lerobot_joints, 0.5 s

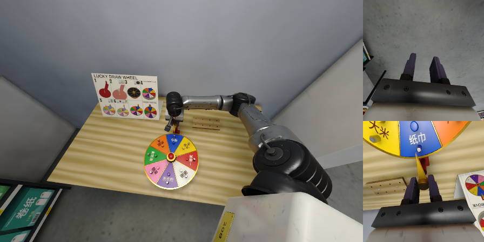R joints 32 58 -40 112 -116 97 102, 444 -355 141, 0 0 -100, 89 46 1, 23. L joints 80 74 -97 131 76 -79 -1, 360 330 187, 0 0 -100, -86 -51 0, 34. Torso joints 419. Base. Head -56 57. Camera 200 -58 736, 31 -46 -83, -83 -56 0
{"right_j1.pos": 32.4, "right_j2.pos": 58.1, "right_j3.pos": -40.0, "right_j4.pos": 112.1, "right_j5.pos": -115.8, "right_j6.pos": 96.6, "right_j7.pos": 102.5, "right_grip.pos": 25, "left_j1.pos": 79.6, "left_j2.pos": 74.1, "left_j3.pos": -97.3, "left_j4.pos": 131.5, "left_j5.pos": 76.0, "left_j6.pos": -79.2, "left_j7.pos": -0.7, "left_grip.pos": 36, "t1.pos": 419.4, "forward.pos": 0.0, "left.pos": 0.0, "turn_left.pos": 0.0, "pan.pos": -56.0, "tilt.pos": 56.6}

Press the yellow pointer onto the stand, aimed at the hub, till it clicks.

{"right_j1.pos": 31.5, "right_j2.pos": 58.2, "right_j3.pos": -40.2, "right_j4.pos": 111.6, "right_j5.pos": -116.4, "right_j6.pos": 95.4, "right_j7.pos": 102.4, "right_grip.pos": 0, "left_j1.pos": 79.6, "left_j2.pos": 74.1, "left_j3.pos": -97.3, "left_j4.pos": 131.5, "left_j5.pos": 76.0, "left_j6.pos": -79.2, "left_j7.pos": -0.7, "left_grip.pos": 36, "t1.pos": 419.3, "forward.pos": 0.0, "left.pos": 0.0, "turn_left.pos": 0.0, "pan.pos": -56.0, "tilt.pos": 56.6}
